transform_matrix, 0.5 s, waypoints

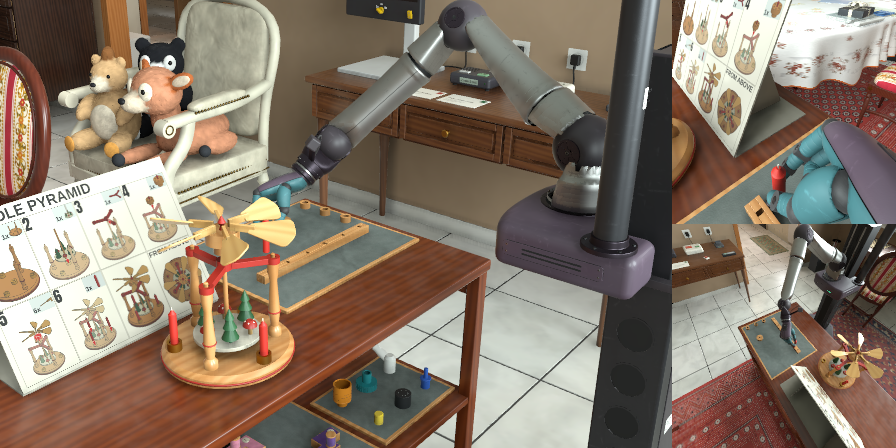R 613 276 102, -29 51 -81, 85 53 3, 1, tips 15 36 125, 16 59 126, 7 45 65, -10 41 58, -21 41 52. Base. Camera -473 1353 790, 59 -70 -40, -76 -64 1
matrix: -0.441 0.849 -0.292 0.613 0.675 0.528 0.515 0.276 0.591 0.030 -0.806 0.102; gripper: 0.001; thumb: 0.015 0.036 0.125; index: 0.016 0.059 0.126; middle: 0.007 0.045 0.065; ring: -0.010 0.041 0.058; little: -0.021 0.041 0.052
base: 0.000 0.000 0.000

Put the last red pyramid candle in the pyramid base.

matrix: -0.537 0.763 -0.359 0.531 0.599 0.645 0.475 0.413 0.594 0.040 -0.804 0.102; gripper: 0.000; thumb: 0.016 0.046 0.122; index: 0.018 0.049 0.123; ring: -0.010 0.041 0.057
